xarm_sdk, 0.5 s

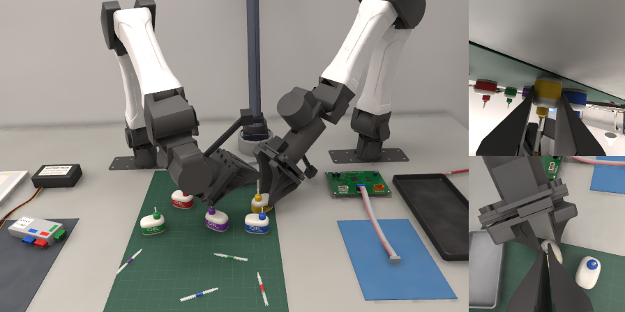R 281 -10 100, -29 67 -68, 92 39 0, 4. L 265 15 22, 43 -65 -63, 84 55 0, 28. Camera 864 -33 498, -85 -3 -52, -1 100 -4
right.set_servo_cartesian([281.1, -10.1, 100.3, -179.6, -47.3, 112.8])
right.set_gripper_position(40)
left.set_servo_cartesian([264.5, 15.4, 22.1, -179.8, 51.3, 123.2])
left.set_gripper_position(321)

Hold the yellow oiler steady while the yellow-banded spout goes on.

right.set_servo_cartesian([280.5, -9.5, 95.5, -180.0, -47.8, 112.9])
right.set_gripper_position(0)
left.set_servo_cartesian([264.4, 16.2, 21.4, -179.9, 51.1, 123.3])
left.set_gripper_position(207)
